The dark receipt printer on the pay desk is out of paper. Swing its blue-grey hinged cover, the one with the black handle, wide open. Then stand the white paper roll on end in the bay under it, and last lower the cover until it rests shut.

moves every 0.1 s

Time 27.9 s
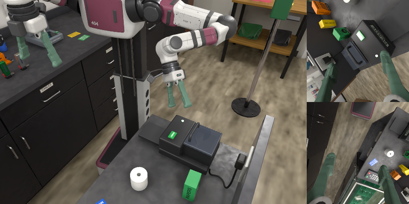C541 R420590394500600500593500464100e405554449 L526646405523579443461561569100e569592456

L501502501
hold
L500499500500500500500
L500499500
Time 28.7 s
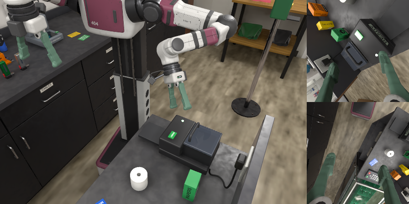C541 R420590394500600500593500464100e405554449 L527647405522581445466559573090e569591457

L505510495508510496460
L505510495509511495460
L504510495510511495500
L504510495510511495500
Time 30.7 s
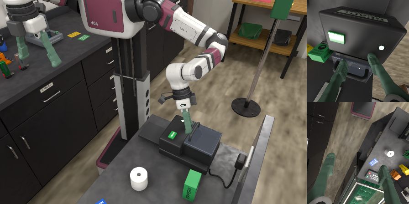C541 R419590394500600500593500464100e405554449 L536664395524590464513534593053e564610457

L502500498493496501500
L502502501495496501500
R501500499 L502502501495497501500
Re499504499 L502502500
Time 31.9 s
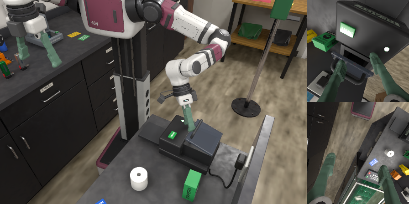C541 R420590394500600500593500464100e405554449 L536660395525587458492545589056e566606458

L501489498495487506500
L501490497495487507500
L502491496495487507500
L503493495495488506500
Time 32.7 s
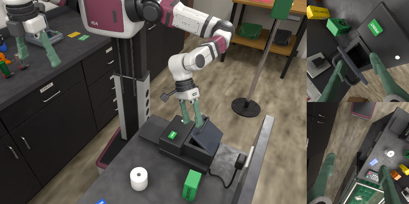C541 R419590394500600500593500464100e405554449 L538653391524586454451551571056e568597456

L508498492495488507500
L508498492495488508500
L507497492495488508500
L506496492495488507500
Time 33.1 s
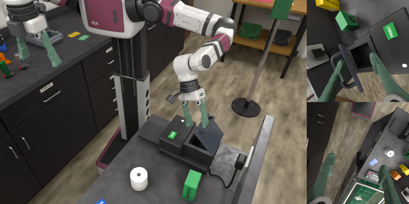C541 R420590394500600500593500464100e405554449 L541652387523585452434549556056e568594456

L507495492495489507500
L510492492495492506500
L514489491496496504500
L518483489497499501500
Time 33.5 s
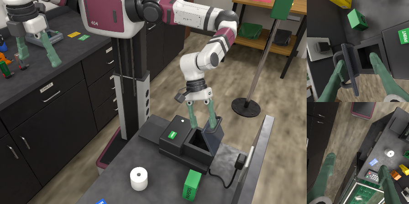C541 R420590394500600500593500464100e405554449 L546648383521583449425547546056e569587457

L522480488497500499500
L525482487
L526486485499500499500
L525491485499500499500
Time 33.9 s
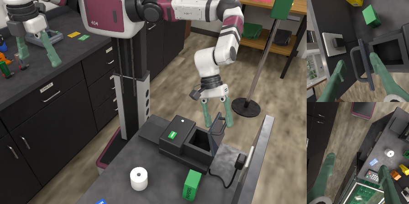C541 R420590394500600500593500464100e405554449 L557641377522582447425549545056e569576457

L523495486
R501500500 L519498489
L515500491
L508500495
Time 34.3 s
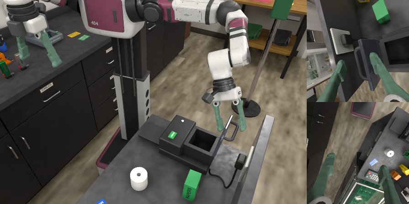C541 R420590394500600500593500464100e405554449 L565640372522582447425549545056e569579456

L502500499
hold
hold
hold
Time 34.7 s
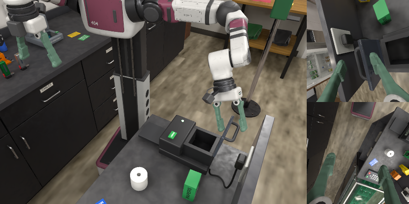C541 R420590394500600500593500464100e405554449 L565640372523581447425550544056e569579456

L493496501500500500523
L484493503
L470493504
L456494504500500501500
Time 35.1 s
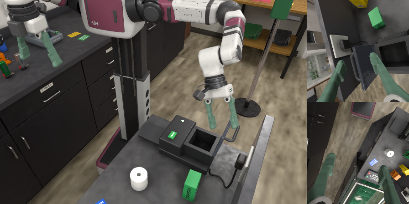C541 R420590394500600500593500464100e405554449 L555638374523581447425550544059e568578455

L450501499499499504500
L449510493498497508500
L449517488498495512500
L450521486497495515500
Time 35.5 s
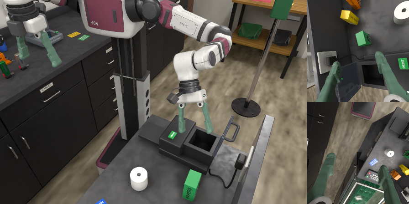C541 R420590394500600500593500464100e405554449 L532642370514582445417540539079e563598448

L451522485497495515500
L451521486497494515500
L451520486496494515500
L451521486496495515500
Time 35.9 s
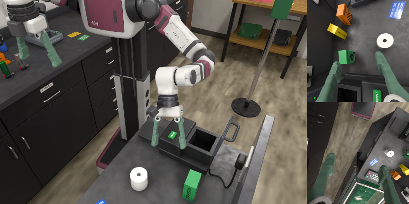C541 R420590394500600500593500464100e405554449 L511652363500581442407521529079e550618441

L453523486497495515500
L456525487497495514500
L463529489497496511500
L471532491497497509500
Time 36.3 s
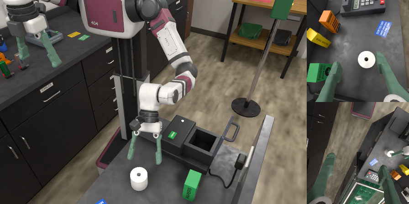C541 R420590394500600500593500464100e405554449 L492664358489578438403504522079e534631440

L481527495498498506500
L491519498499499503500
L498510500
hold
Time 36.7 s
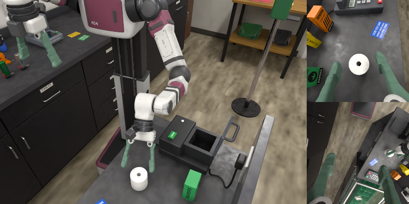C541 R420590394500600500593500464100e405554449 L488671357487577437402500520079e528636441

hold
hold
L500504499
L500509498
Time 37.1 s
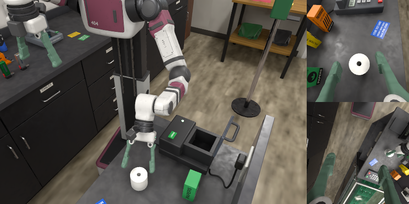C541 R420590394500600500593500464100e405554449 L489673357487577437402500521079e528636442

L500513497
L500514496500500500473
L500513497
L500510498
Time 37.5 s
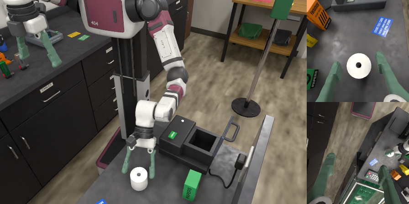C541 R420590394500600500593500464100e405554449 L489678355487577437402500521079e526638442

L500506499
hold
hold
hold
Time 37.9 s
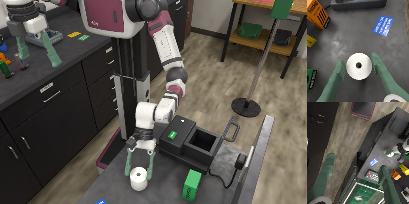C541 R420590394500600500593500464100e405554449 L489679355487577437402500521059e525638442

hold
hold
L501492501
L503483502500499500490
L505470503
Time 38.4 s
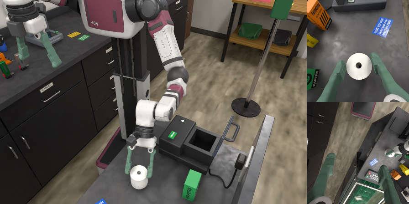C541 R420590394500600500593500464100e405554449 L489676355487577437402500520059e527637442

L508458504500498500500
L512452506500497500500
L517451509500496500500
L526458513500494500500
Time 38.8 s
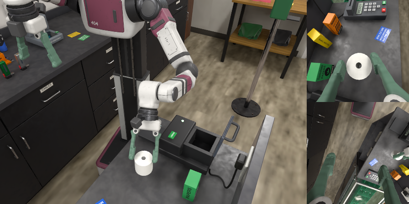C541 R420590394500600500593500464100e405554449 L494656358490577437401500516058e536629438

L535468517500492500500
L542481521500490500500
L547492523500489500500
L549499524500489500500
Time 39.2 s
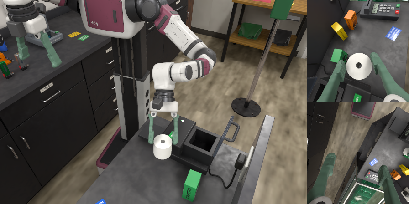C541 R420590394500600500593500464100e405554449 L512647366499576436400500502058e553616444

L549501525500489500500
L548501525500488500500
L547501524501488500500
L545503523501489500500
